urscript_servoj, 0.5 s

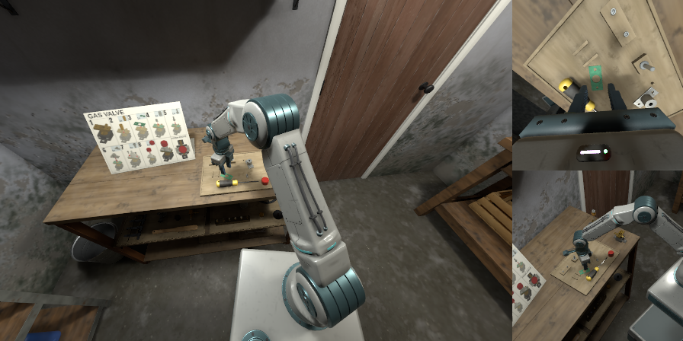R joints -30 43 9 88 -9 50 -25, 526 338 65, 0 -1 -100, 92 -38 0, 38. Torso joints 524. Camera 1 156 691, 64 4 -77, 7 -100 0
servoj([-0.5215, 0.7520, 0.1631, 1.5325, -0.1546, 0.8752, -0.4361])
rq_move(167)
set_torso([0.524])

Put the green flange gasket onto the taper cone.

servoj([-0.5292, 0.7788, 0.1671, 1.5252, -0.1639, 0.8535, -0.4469])
